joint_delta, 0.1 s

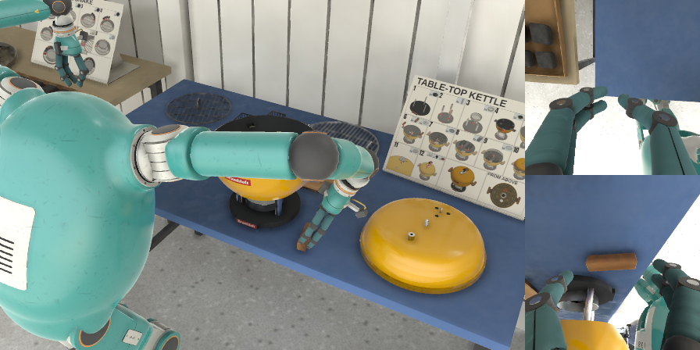R joints 106 114 -115 103 -49 64 -22, 338 -455 57, -9 44 -90, -98 -20 1, 113, tips 0 -66 145, 12 64 147, -12 65 147. L joints 95 111 -53 123 -66 95 -48, 370 368 251, 0 -1 -100, 2 -100 1, 14, tips 0 16 145, 12 -15 146, -12 -15 146. Torso joints 405. Base. Camera -687 -912 987, 71 42 -57, 51 -86 -1

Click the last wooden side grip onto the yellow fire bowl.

R488489492508502473499491t500505500i500495500m500495500 L500500500500500500500501t500500500i500500500m500500500 B500500500
